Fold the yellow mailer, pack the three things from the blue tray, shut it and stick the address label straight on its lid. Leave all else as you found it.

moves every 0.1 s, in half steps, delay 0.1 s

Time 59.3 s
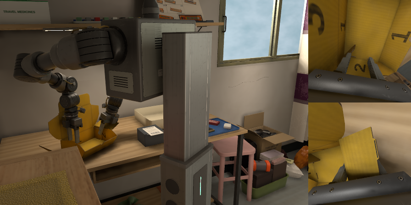C516 R423641588463593505556518581058e498560622 L394633545498600500579502438048e375532498

R504548501542514504481
R504548507534512504500
R495504505500500500500e500500500 L495504505500500500500
R495502503498500500500e500498502 L495502503500500500500
R494506509
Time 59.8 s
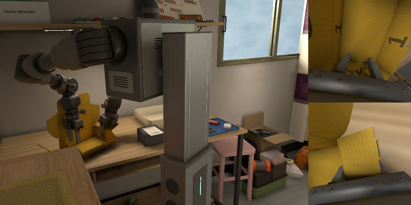C516 R423640588465593512559512580059e495561619 L395635546499600500578501438048e375533498

hold
hold
hold
R503518503510502500510
hold
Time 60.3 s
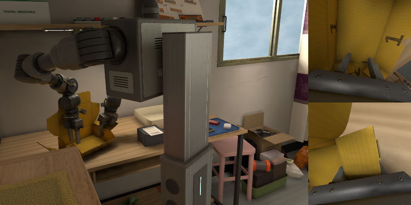C516 R423640588465593513559511580063e495561619 L395634545499600500578501438048e375533498

R501512504510500502507 L500498500500500500504
R502498509506498501500 L500490498
R504488509504496501515 L503478497500498500507
R506482512 L503468497
R507476512502500500516 L504462493498498500510
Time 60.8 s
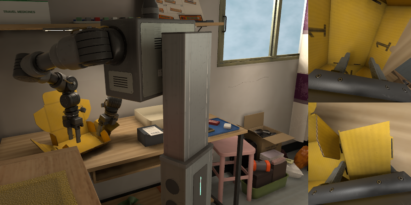C516 R424639590464592516557508582085e495560620 L395630545499600500579501438055e374530498

R511470513499500498500 L505460487499498498500
R513460513497500497511 L510462476500498498510
R514452518 L513468462
R516448518499500494500 L515476452498498500505
R516446518498502491500e485452519 L519480447
